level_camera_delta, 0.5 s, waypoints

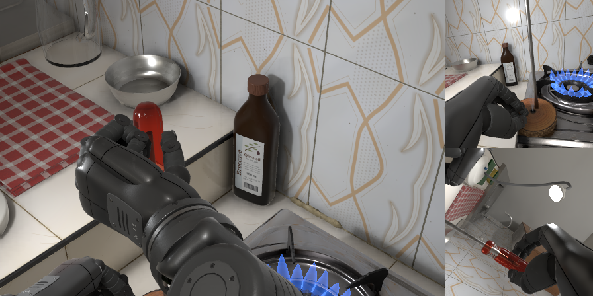R -66 342 455, 14 3 99, -99 1 14, 17, tips 15 31 124, 24 63 126, 7 63 125, -10 43 56, -22 41 51. L -103 595 455, 63 76 14, -26 38 -89, 0, tips 14 -42 123, 22 -51 126, 4 -50 125, -13 -51 122, -28 -53 109. Base. Camera 626, 0 61 79, 100 0 0

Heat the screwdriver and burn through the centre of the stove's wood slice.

R492504503500500500485t501525490i498488496m499487495 L500504499499500500500t500498500i499503500m500500500
